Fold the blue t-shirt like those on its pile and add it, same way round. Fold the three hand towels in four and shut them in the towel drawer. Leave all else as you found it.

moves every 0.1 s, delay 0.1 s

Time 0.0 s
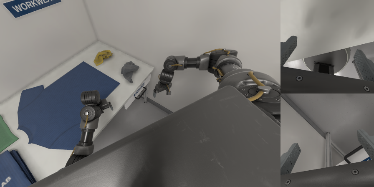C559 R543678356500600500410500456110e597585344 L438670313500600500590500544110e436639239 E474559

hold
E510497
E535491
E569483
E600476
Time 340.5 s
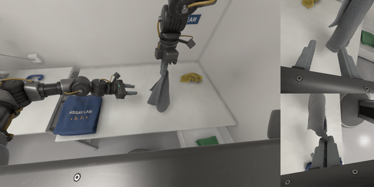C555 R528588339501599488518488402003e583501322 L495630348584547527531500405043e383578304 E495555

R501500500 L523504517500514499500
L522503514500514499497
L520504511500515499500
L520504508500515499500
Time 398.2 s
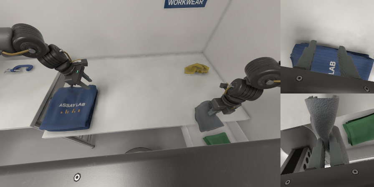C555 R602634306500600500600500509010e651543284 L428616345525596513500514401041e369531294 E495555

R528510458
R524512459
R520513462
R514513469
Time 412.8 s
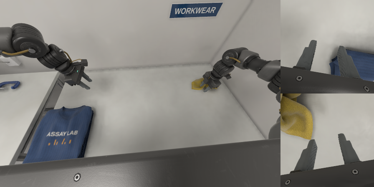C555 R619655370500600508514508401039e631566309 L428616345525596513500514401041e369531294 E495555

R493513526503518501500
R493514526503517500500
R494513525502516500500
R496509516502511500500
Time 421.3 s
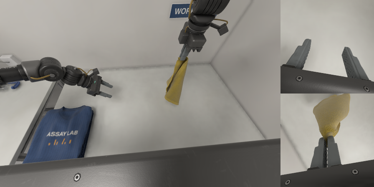C555 R548574350500599514505514401004e601493309 L458629342569571509507506400061e367555295 E495555

R473492487498498500500 L514506498499500494503
R476493488497498500500 L513505498499500493500
R479494489497498500500 L513505498499500494500
R482495491497498500500 L512504498499499493500
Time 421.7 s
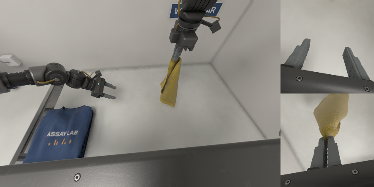C555 R538571345500599511507511401004e593490310 L464631341576565508508503400064e368561296 E495555

R485496492498498501500 L511504498500500494503
R489497494498498501500 L510503498500500493500
R491498495 L509503499500500493500
R493498497 L507502499499499493500
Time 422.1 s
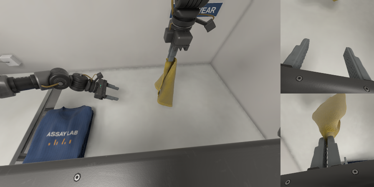C555 R533570343499600509509509401004e590489310 L468632340580559508508503400067e368565295 E495555

R493498497 L506501499499499494503
R493498497499500500500 L504500499499500494500
R494498497 L503500499499500494500
R495498497 L502500500
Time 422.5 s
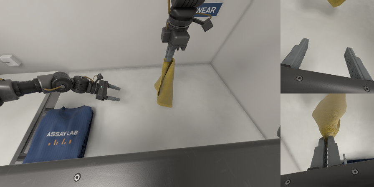C555 R530569341499600508509508401004e588489310 L470633340585552508509501400070e368569294 E495555

R496498498 L501500500500500498500
R497499498499499499500
hold
hold
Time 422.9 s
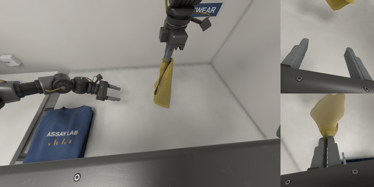C555 R529569341499600507509507401004e586488311 L470633340586550508509500400070e368570294 E495555

hold
hold
hold
hold
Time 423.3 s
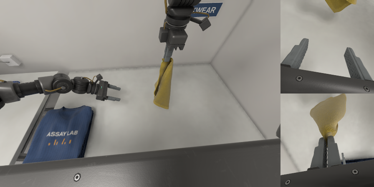C555 R529569341500600507510507401004e586488311 L470633340586550508509500400070e368570294 E495555

hold
hold
hold
R500499500
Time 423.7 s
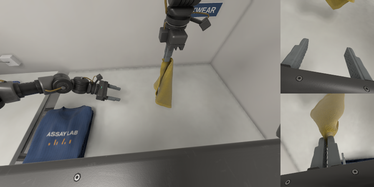C555 R529569341500600507510507401004e586488311 L470633340586550508509500400070e368570294 E495555

hold
hold
hold
hold
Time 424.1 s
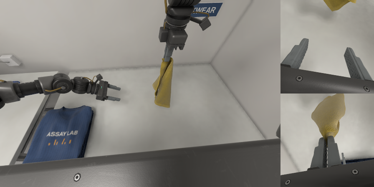C555 R529569341500600507510507401004e586488311 L470633340586550508509500400070e368570294 E495555

hold
hold
hold
hold
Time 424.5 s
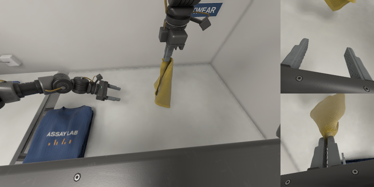C555 R529569341500600507510507401004e586488311 L470633340586550508509500400070e368570294 E495555

hold
hold
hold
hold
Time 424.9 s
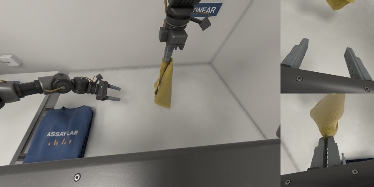C555 R529569341500600507510507401004e586488311 L470633340586550508509500400070e368570294 E495555

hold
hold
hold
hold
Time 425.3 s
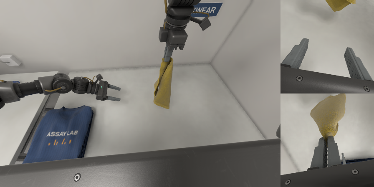C555 R529569341500600507510507401004e586488311 L470633340586550508509500400070e368570294 E495555

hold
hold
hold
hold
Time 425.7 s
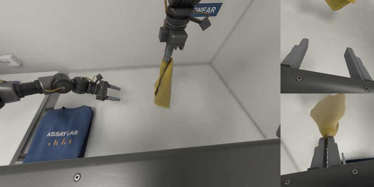C555 R529569341500600507510507401004e586488311 L470633340586550508509500400070e368570294 E495555

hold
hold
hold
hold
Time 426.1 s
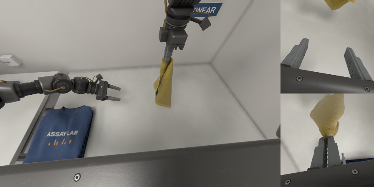C555 R529569341500600507510507401004e586488311 L470633340586550508509500400070e368570294 E495555

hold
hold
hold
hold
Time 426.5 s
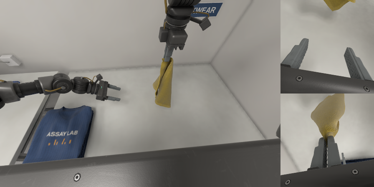C555 R529569341500600507510507401004e586488311 L470633340586550508509500400070e368570294 E495555

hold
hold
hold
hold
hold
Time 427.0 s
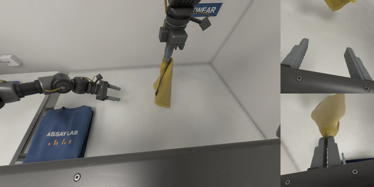C555 R529569341500600507510507401004e586488311 L470633340586550508509500400070e368570294 E495555

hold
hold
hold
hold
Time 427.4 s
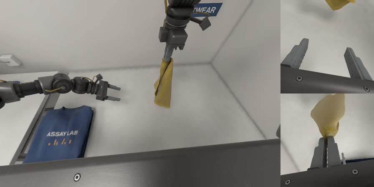C555 R529569341500600507510507401004e586488311 L470633340586550508509500400070e368570294 E495555

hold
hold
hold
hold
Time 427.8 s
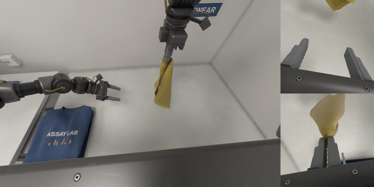C555 R529569341500600507510507401004e586488311 L470633340586550508509500400070e368570294 E495555

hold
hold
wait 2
R500500500500500502500
R499500500500500504500
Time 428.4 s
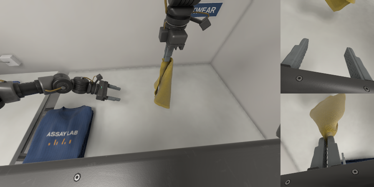C555 R529569341500600507510507401004e586488311 L470633340586550508509500400070e368570294 E495555

R499500501499500506500
R500499501499500506500
R499499502499500510500e521507499
R497499502499500513500
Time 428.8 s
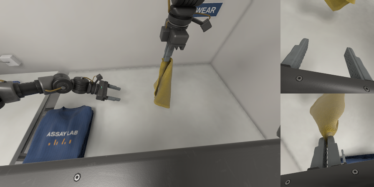C555 R529569341493600506509507401004e592490311 L470633340586550508509500400070e368570294 E495555

R497499503498500516500
R498499504498500517500
R498500505498500517500
R497500506498500517500
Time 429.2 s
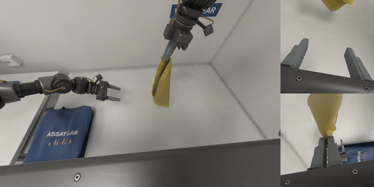C555 R528569342476597504508506400004e601495311 L470633340586550508509500400070e368570294 E495555

R497499506498500517500
R497498505499500517500
R497498504499500517500
R497498504498500516500
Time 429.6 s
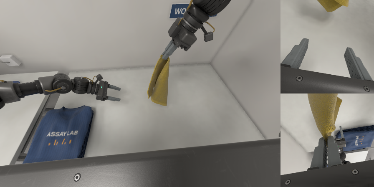C555 R527569344455589503506506400004e613505311 L470633340586550508509500400070e368570294 E495555

R497498504498500516500
R497498503498500516500
R498499502499500513500
R499499501499500508500
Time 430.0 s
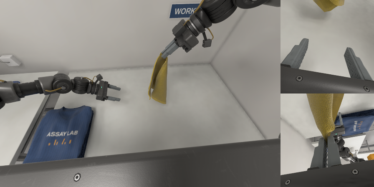C555 R525568346438578501505505400004e622515310 L470633340586550508509500400070e368570294 E495555

R499500501500500504500
R498499501500500503500
R498500501500500504500
R499499501499500504500e505503497
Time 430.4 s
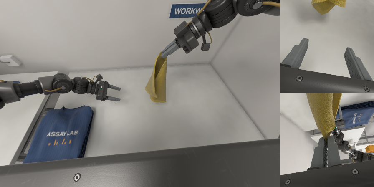C555 R525568346432573501505505400004e625519309 L470633340586550508509500400070e368570294 E495555

hold
hold
R500500499
hold
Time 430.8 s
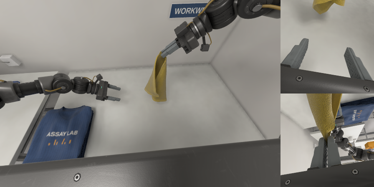C555 R525568347429570500504505400004e626520308 L470633340586550508509500400070e368570294 E495555

hold
hold
hold
hold
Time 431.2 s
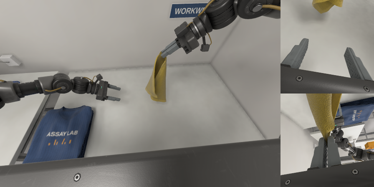C555 R525568347429570500504505400004e626520308 L470633340586550508509500400070e368570294 E495555

hold
hold
hold
hold
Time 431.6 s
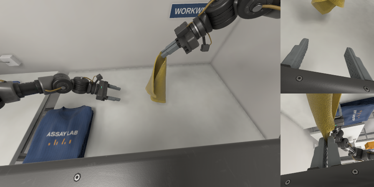C555 R525568347429570500504505400004e627520308 L470633340586550508509500400070e368570294 E495555

hold
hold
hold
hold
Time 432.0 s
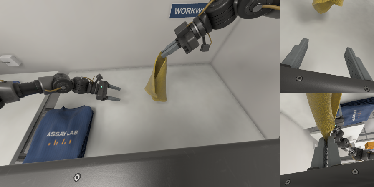C555 R525568347429570500504505400004e627520308 L470633340586550508509500400070e368570294 E495555

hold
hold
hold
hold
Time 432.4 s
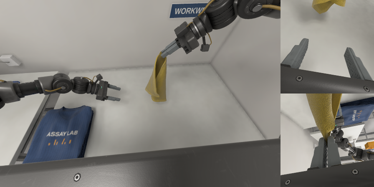C555 R525568347429570500504505400004e627520308 L470633340586550508509500400070e368570294 E495555

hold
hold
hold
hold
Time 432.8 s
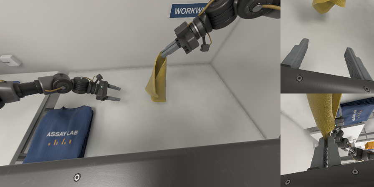C555 R525568347429570500504505400004e627520308 L470633340586550508509500400070e368570294 E495555

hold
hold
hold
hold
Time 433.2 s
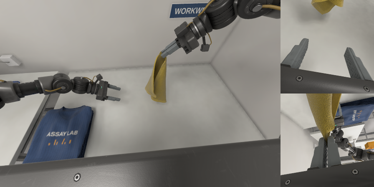C555 R525568347429570500504505400004e627520308 L470633340586550508509500400070e368570294 E495555

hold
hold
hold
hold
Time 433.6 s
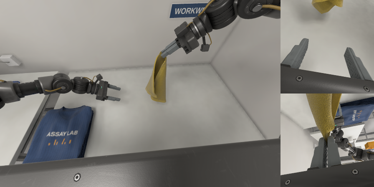C555 R525568347429570500504505400004e627520308 L470633340586550508509500400070e368570294 E495555

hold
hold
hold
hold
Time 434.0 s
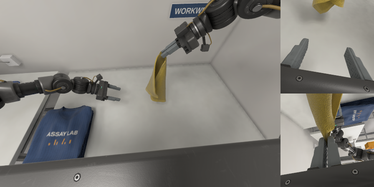C555 R525568347429570500504505400004e627520308 L470633340586550508509500400070e368570294 E495555

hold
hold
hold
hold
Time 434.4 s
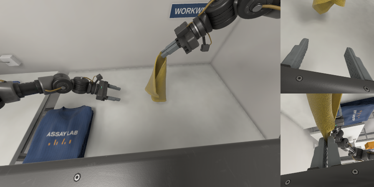C555 R525568347429570500504505400004e627520308 L470633340586550508509500400070e368570294 E495555

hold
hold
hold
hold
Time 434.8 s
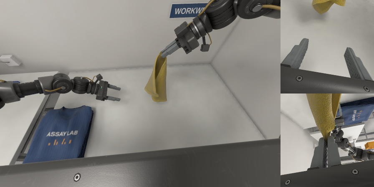C555 R525568347429570500504505400004e627520308 L470633340586550508509500400070e368570294 E495555

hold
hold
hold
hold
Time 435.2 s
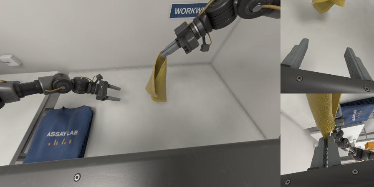C555 R525568347429570500504505400004e627520308 L470633340586550508509500400070e368570294 E495555

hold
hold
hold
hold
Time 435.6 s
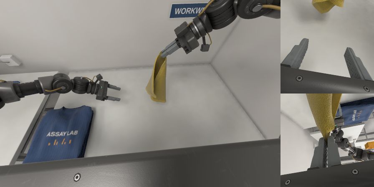C555 R525568347429570500504505400004e627520308 L470633340586550508509500400070e368570294 E495555

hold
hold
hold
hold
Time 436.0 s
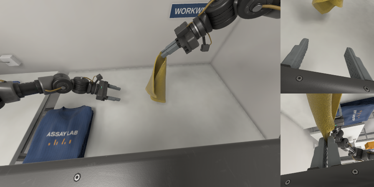C555 R525568347429570500504505400004e627520308 L470633340586550508509500400070e368570294 E495555

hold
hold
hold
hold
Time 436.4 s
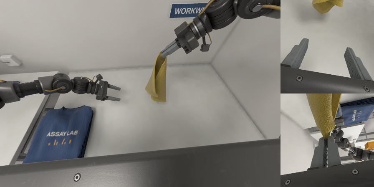C555 R525568347429570500504505400004e627520308 L470633340586550508509500400070e368570294 E495555

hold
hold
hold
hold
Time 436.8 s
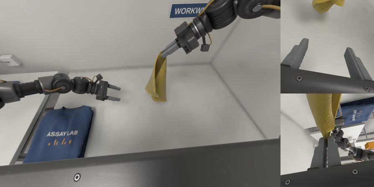C555 R525568347429570500504505400004e627520308 L470633340586550508509500400070e368570294 E495555

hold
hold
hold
L499499500500499500500
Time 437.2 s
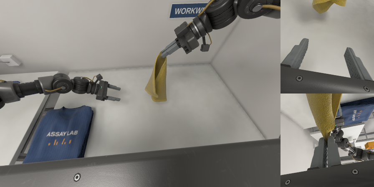C555 R525568347429570500504505400004e627520308 L470633340586550508509500400070e368570294 E495555

R499499500500501500500 L497498500500497500500
R498499501500502500500 L494497500500494500497
R497499501500503500500 L493496500500493501500
R497499502500504500500 L493495499500493501500
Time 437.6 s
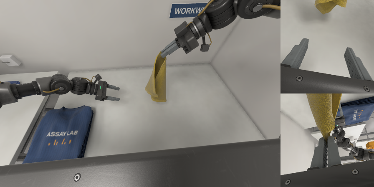C555 R524567347429570502502505400004e626520308 L468632340585550513515500401067e366570291 E495555

R496499502500504500500 L494495500500493501500
R496499503500504500500 L494496500499492500497
R495499504500505500500 L495496501499492500500
R494499505500508500500 L494496500500492500500
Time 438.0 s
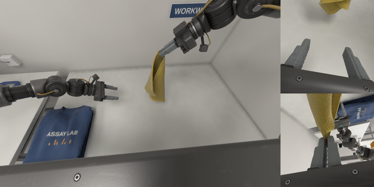C555 R523567348429571505498505400004e626519309 L466630340584551520523500403064e364570289 E495555

R493499506500510500500 L495496500500493501500
R492499507500511500500 L495496500500493501497
R491499508500510500500 L496496501500493501500
R490500509500510500500 L497496501500492501500e496496496
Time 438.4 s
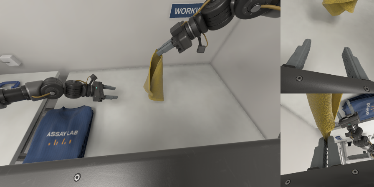C555 R520567350431571514486505401004e624519310 L464629340581552528532500405061e361570286 E495555

R488500510500510500500 L498496501499492501500
R488499511501511500500 L497495501500492500497
R488499511501511500500 L497496501500493500500
R488499511500511500500 L497496501500493501500
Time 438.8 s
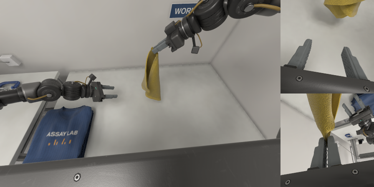C555 R515567355433571524471505404004e619517313 L463627341577553536543500410058e360569284 E495555

R488500510500510500500 L498495501499493501500
R488500511500510500500 L499495501500492501497
R488499511500510500500 L499496501500492500500
R489499511500511500500 L499496501500492501500
